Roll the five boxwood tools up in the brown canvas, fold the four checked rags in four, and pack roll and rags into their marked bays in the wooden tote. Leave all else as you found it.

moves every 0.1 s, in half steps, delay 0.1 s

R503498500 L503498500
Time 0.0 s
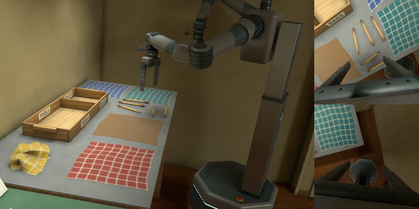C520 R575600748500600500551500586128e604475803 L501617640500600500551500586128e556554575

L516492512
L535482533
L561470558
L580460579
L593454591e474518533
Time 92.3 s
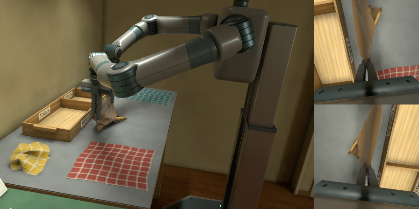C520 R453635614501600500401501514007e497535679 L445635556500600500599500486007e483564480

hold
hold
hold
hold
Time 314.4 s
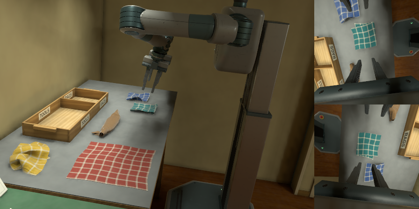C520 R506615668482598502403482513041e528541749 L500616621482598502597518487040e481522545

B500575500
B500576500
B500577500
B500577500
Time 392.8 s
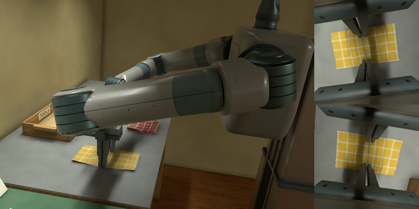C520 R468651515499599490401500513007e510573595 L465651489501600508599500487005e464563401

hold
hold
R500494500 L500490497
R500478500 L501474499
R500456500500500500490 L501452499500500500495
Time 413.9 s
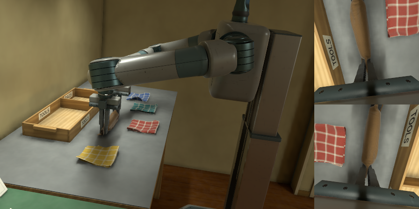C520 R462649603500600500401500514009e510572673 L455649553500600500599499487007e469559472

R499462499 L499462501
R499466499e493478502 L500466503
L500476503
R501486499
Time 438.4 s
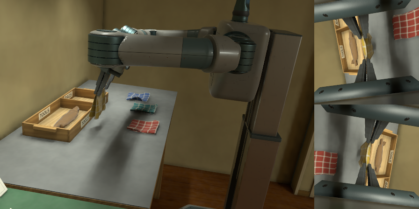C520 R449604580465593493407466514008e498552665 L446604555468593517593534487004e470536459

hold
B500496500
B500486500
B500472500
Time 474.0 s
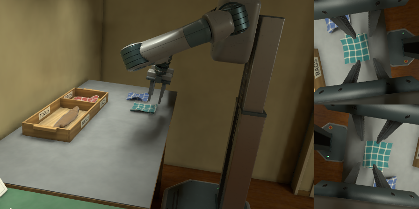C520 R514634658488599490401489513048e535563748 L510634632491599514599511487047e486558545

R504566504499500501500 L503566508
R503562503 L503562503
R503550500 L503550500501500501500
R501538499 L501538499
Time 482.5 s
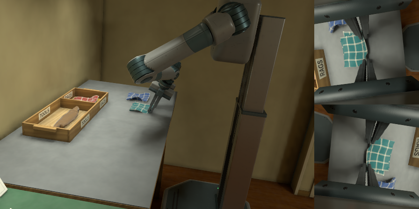C520 R509650659464593493407465512007e545574747 L506650635466593517592536488004e492570548

R484448502501500499500 L484452499500500497500e477462498
R480442500 L480442500
R476438502e466462504 L476438499
R469434501 L470432499499500499500
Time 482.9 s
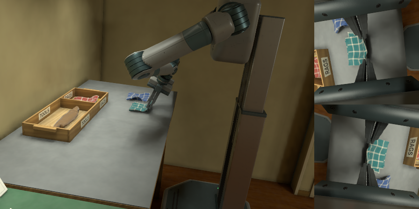C520 R506643660464593493407465512004e543571747 L503643635467593517593535488004e490566548

R465426499 L462424500
R459420500 L458420498
R456418500 L456418497
R455418498 L455418498
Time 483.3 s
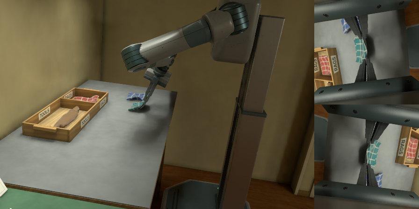C520 R501632660464593493407465512004e537565748 L497632635468593517593534488004e486558547

R453418497500500500500 L453418497
R450420494 L452418496
R447420491 L447420491e478430479
R443424487 L443424487
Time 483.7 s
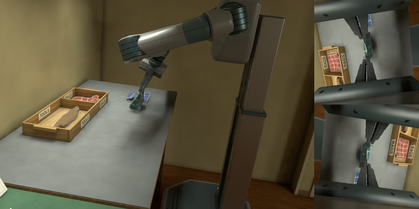C520 R493620659464593493407466512004e532558748 L490620635468593517593534488004e482549545

R437428485 L437428482
R432434476 L432434476
R427440472 L427440472
R423446468e447458463 L423448468
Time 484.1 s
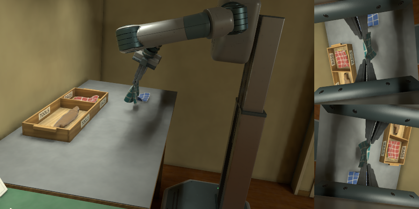C520 R485611658465593493407466512004e525551745 L482611633468593517593534488004e479539541

R420452468 L419452467
R421462469 L423462468
R429470473 L427470472
R433478478 L433478475
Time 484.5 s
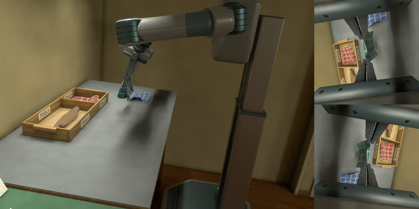C520 R471603652465593493407466512004e517545740 L468603628468593517593534488004e479532534

R436484480 L434484479
R436488480 L436490480
R437492482 L437492482e502484483
R442494483 L443492482
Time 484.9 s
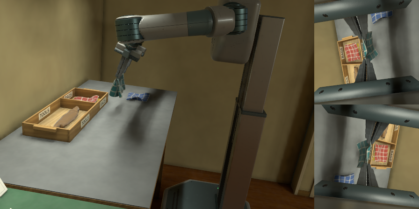C520 R461601649465593493407466512004e513543735 L458601625468593517593534488004e480529529

R449494484 L449492484
R466494490 L464494488
hold
hold
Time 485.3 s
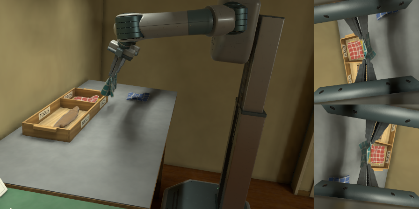C520 R454600647465593493407466512004e510542731 L450600622468593517593534488004e480527527

hold
hold
hold
hold
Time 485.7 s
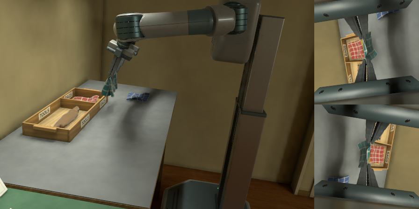C520 R453600647464593493407465512004e509541730 L450600622468593517593534488004e480527527

hold
hold
hold
hold
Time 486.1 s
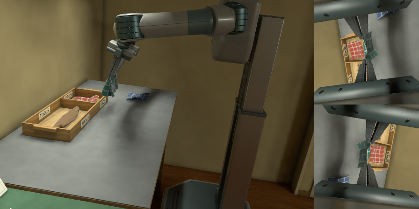C520 R453600647464593493407465512004e509541730 L450600622468593517593534488004e480527527

hold
hold
R477498503 L479498502
R453498505500500497500 L453498505
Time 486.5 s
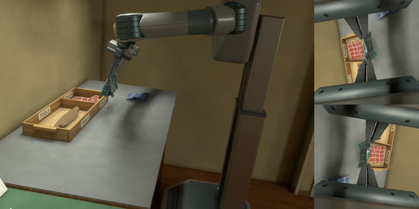C520 R453600647464593493407465512004e509541730 L450600622468593517593534488004e480527527

R424498510 L425498509500500497500
R406498512 L404498511
R393498514500500497500 L394498513500500497500
R390498514 L391498513500500497500
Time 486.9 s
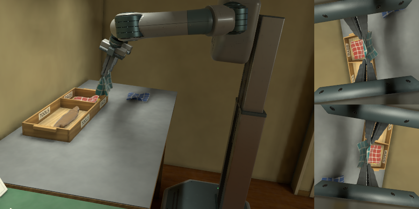C520 R444600648466594493406467512004e507540728 L441600623469594517594533488004e479526530

R390496514 L389496513e486494556
R390496514499500499500 L389496513500500497500
R387496514 L389496513
R389500513499500499500 L390498514
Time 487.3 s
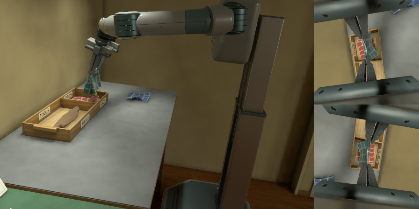C520 R425600650468594492406469512004e503538721 L422601626472595516594530487004e477526537

R393506514 L394504513500500500500
R403512512 L401512511
R420518512502502504500e476494430 L418520511500500503500
R435524510502502507500 L435526507502500507500
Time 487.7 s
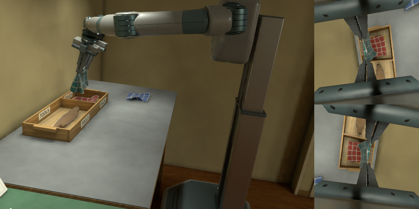C520 R409602652469595491405470512004e499537711 L405602628473595517595529487004e476526548

R448530508502502510500 L449530507502498510500
R455534507502500510500 L456534505500500511500
R461538507502500510500 L459536505500500511500
R463540507502500510500 L463540504500500511500
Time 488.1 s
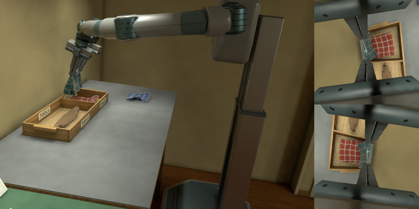C520 R400606653466594492407467513004e497537704 L397606629469594517594533488004e476530555

R470540505503500511500 L469542504500500511500
R477540503503500511500 L477540503502500513500
R487538502503500514500 L487538502502500513500e505524515
R497538500503500514500 L499536499502500513500
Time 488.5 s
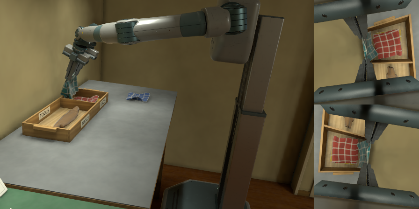C520 R395613654461592493408462512004e496540699 L392613630464592517592538488004e477534559

R511536500502500513500 L513536498502500513500
R523534497500500511500 L523534497502500513500
R534532496500500511500 L534532496502500510500
R541528495 L541528495502500510500
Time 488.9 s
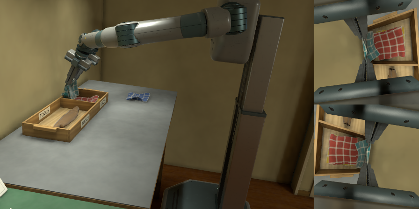C520 R395618654456589494411457512004e498545701 L392618629459589518589543488004e477537557

R547526495500500508500 L547526495502500507500
R548526493502500507500 L548526493502500507500
R551528493502500507500e519524529 L551528493
R554532493 L552532492502500504500
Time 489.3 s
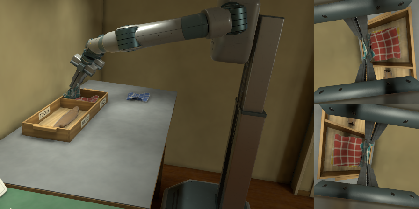C520 R402623653451587495413452512004e502549708 L399623629454587519587548489004e478540551

R554534493500500506500 L555534492502500504500
R555534494 L556536493
R556536493 L556536493500500503500
R556536493500500503500 L556536493500500503500
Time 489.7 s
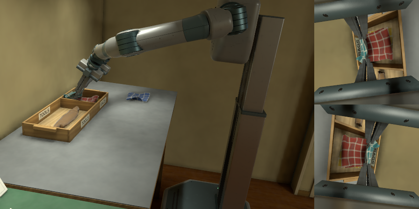C520 R410628652449586495414450512004e505553712 L407628628453586519586550489004e480543545

R554534493 L555534492500500503500
R551532493500500503500 L552530492e511522483
R547528495 L548528493500500503500e510518487
R544524495 L544524495
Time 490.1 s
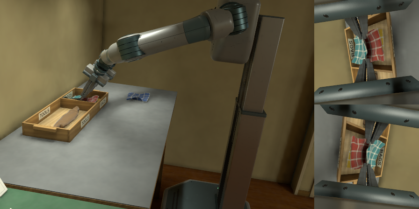C520 R418634651448585495415449512004e509558716 L414634626452585519585551489004e482548541

R542522496 L541520495
R540518496 L538518495
R537516496 L537518493
R532514495 L532514495
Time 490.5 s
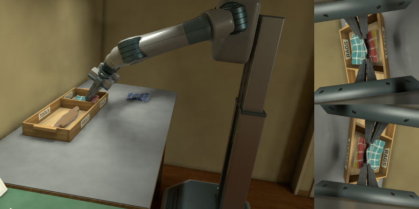C520 R424637650448585495415448512004e511561718 L420637626451585519585552489004e483550539

R523510497 L523510497
hold
hold
hold
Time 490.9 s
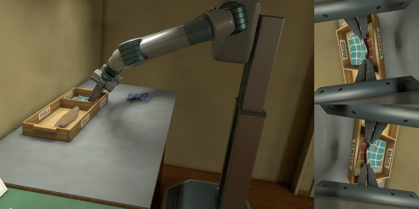C520 R427639650448585495415448512004e513563719 L423639625451585519585552489004e484552537

hold
hold
hold
R501492501500500500510 L501492499500500500510
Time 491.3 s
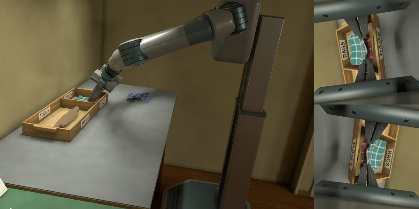C520 R427639650448585495415449512004e513563719 L423639625451585519585551489004e484552537

R501488501500500497517 L501488499500500497517
R503478500500500494500 L504478498498500496500
R507468498500500492500 L508468500498500493500
R514458497500500492500 L514458500498500490500
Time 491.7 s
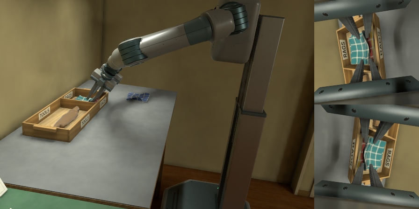C520 R427638650449586495414450512021e513562719 L424638625452586519586550489021e484551537

R520452497500500489504 L518452498498500487504
R524448498498500487500e485462510 L524448498498502484500
R525442499497500483506 L525444499497500483506
R530434504497500477500 L531434502497500477500
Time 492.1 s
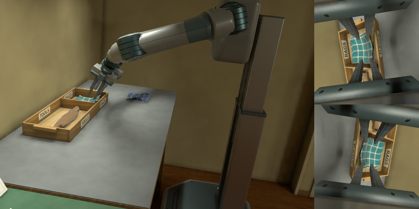C520 R429632650453588495412454512025e511558720 L425632625457588518588546489025e482546536

R534428508496500472504 L536428509495500473504
R534426508495498470500 L534426510496500472500e482444513
R533432509496500472500 L533432512496500472500
R524452506 L524452506
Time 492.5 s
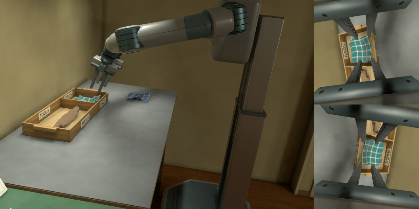C520 R434621650466594492406467513035e508550723 L430621626469594516594533488035e480539536

L516470504
hold
hold
hold
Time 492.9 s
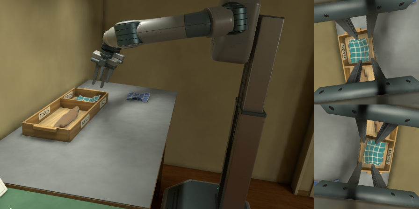C520 R436616651472596492404473513035e507546723 L433616626476596516596526488035e479534538

hold
R523500519500500497500 L522502518500500497500
R545502540498500496504 L543504539500500497504
R572504563500500494500 L572506563500500494500
R590506580498500493500 L590506580498500493500
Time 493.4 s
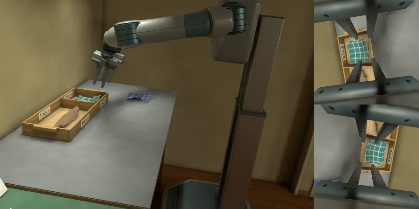C520 R438617653473596492404474513039e508546726 L434617628477596516596525488039e478535539

R600508589498500493500 L600506589498500493500
R603510592497500492504 L603508589498500493504e495514578
R603510592498500490500 L604510591500500492500
R604510591 L605510589500500492500
